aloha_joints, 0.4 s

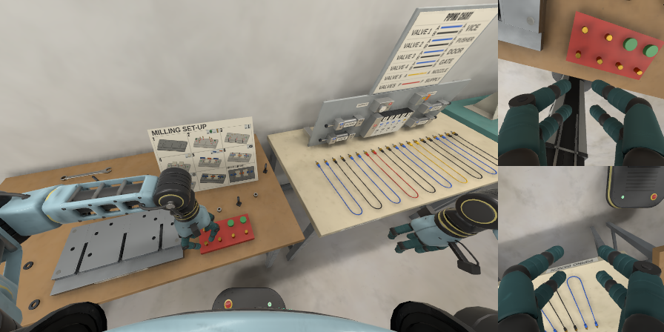R joints 109 120 -119 129 75 -86 -79, 268 -453 161, 0 0 -100, 0 100 0, 40, tips 19 -28 131, 19 28 131, -19 28 131, -19 -28 131. L joints 66 56 -85 136 -103 87 20, 287 137 158, -12 -7 -99, 51 -86 0, 24, tips 19 20 131, 19 -20 131, -19 -20 131, -19 20 131. Torso joints 822. Base. Head 0 50. Camera 129 -1 668, 65 0 -76, 0 -100 0
[1.144, 0.981, -1.476, 2.379, -1.790, 1.511, 0.346, 0.21, 0.019, 0.020, 0.131, 0.019, -0.020, 0.131, -0.019, -0.020, 0.131, -0.019, 0.020, 0.131, 1.909, 2.101, -2.084, 2.245, 1.306, -1.508, -1.376, 0.35, 0.019, -0.028, 0.131, 0.019, 0.028, 0.131, -0.019, 0.028, 0.131, -0.019, -0.028, 0.131, 0.822, 0.000, 0.000, 0.000, -0.001, 0.868]

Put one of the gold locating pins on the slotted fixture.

[1.120, 0.978, -1.497, 2.363, -1.828, 1.489, 0.337, 0.22, 0.019, 0.021, 0.132, 0.019, -0.020, 0.131, -0.019, -0.020, 0.131, -0.019, 0.020, 0.131, 1.908, 2.101, -2.083, 2.247, 1.305, -1.506, -1.375, 0.36, 0.019, -0.028, 0.131, 0.019, 0.028, 0.131, -0.019, 0.028, 0.131, -0.019, -0.028, 0.131, 0.822, 0.000, 0.000, 0.000, 0.000, 0.868]
